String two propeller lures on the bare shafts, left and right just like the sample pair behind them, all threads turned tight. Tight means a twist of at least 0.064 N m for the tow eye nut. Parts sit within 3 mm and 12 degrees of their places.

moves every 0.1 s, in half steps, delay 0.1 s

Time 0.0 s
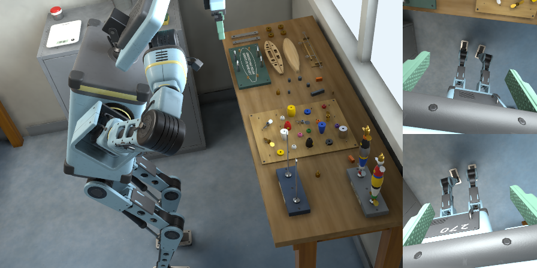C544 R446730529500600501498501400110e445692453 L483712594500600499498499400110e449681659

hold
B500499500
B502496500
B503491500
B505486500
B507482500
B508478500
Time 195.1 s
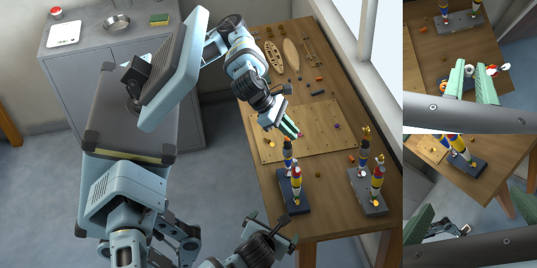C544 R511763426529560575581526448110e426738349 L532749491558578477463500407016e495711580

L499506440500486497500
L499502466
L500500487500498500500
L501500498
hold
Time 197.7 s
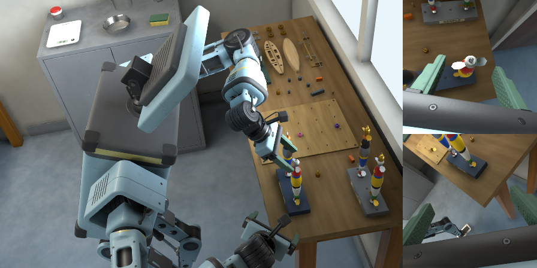C544 R511763426529559575581526448110e427738349 L526759479561578484474500403068e499713564

L456534568500478500500e496504530
L472544583500470500500e497512539
L479550591500466503500e498522542
L480550592502464501500e498524542
L482550593500464500500e494522543
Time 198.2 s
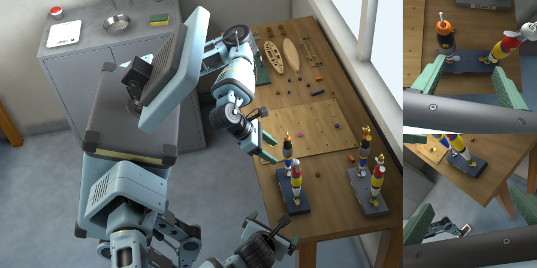C544 R511763426529560575581526448110e427738349 L516769497563578497495500400068e498716574

L485552593500466500500
L486552594502466501500
L489552594502466501500
L492552593500464500500e484530552
L495550590500466500500
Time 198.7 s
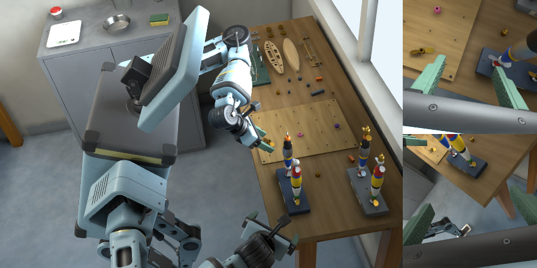C544 R511763426529559575581526448110e426738349 L513782523560578517527500404068e496724587

L497546587501468498500
L498542580503470500500
L498534560502478501500
L499522540500486500500e486508524
L499510520500492500500
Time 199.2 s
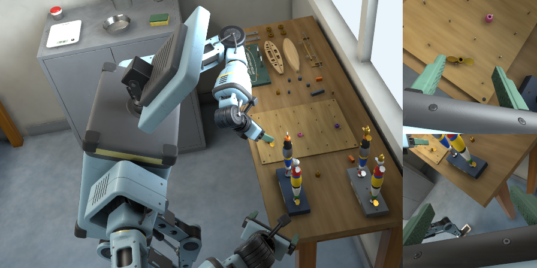C544 R511763426529560575581526448110e427738349 L512794544553578533553500415068e491732600

hold
L500500500
hold
L502502501
L508516506498498499500
L516532512498496499500
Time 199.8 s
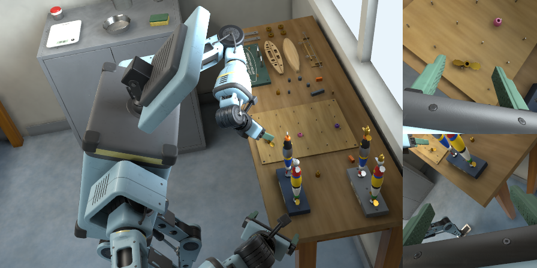C544 R511763426529560575581526448110e427738349 L512796547552578535556500417068e490732601

L517540514498496499500
L517542511498496499500
L512540507
L506536505e501514496
L502528501
